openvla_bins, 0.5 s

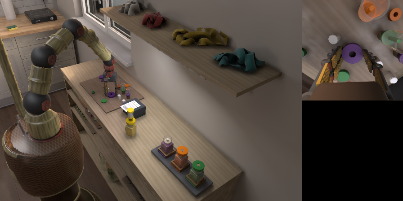R -296 -53 1857, -3 80 60, 99 11 -10, 56. Base. Camera 1112, 2 -80 -60

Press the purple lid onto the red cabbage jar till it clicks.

134 107 103 127 130 128 77 128 128 128
